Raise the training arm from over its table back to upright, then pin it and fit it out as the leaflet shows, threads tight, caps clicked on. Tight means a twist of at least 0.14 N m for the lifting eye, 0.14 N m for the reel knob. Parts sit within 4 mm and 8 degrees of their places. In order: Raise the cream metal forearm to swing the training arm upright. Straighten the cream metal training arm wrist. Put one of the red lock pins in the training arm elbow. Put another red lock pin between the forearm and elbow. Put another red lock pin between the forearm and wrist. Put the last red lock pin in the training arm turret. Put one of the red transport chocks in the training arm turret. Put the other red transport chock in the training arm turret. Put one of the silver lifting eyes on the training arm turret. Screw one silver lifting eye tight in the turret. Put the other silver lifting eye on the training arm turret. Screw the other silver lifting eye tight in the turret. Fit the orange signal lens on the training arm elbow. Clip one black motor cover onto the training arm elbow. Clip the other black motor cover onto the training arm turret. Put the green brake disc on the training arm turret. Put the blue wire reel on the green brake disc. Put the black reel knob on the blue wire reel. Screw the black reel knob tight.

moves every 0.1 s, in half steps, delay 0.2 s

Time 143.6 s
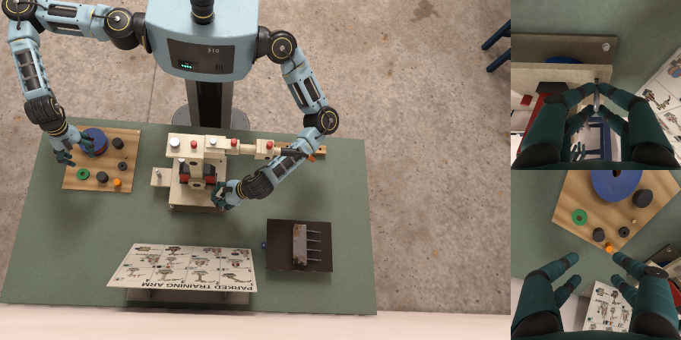C570 R386784355514597478585500553045t519469631i519531631m481530631r481470631e357722441 L500806329442582502498501400001t519510630i519492630m481493630r481507630e583759384

hold
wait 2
L502500502
L502502502
L502504502
L500504502
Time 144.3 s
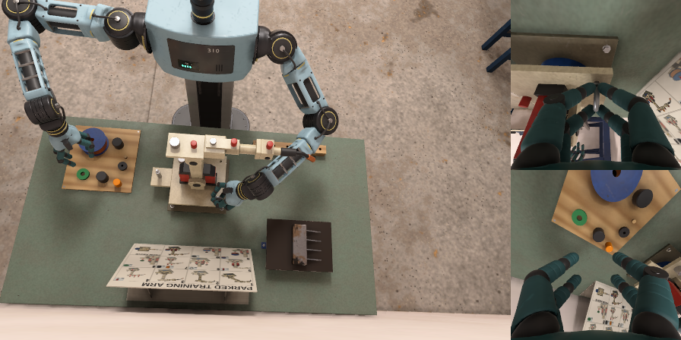C570 R386784355514597478585500553045t519469631i519531631m481530631r481470631e357722441 L500808329442581503499502400001t519510630i519492630m481493630r481507630e582759385

L500504502
Lt500493497i501510495m501510496r501490496
Lt500498499i500504499m500503499r500497499
L500500502t500501500i500499500m500499500r500501500
Lt500503500i500497500m500497500r500503500
L500498502t500501500i500499500m500499500r500500499
L500494502t500502500i500498500m500498500r500502500
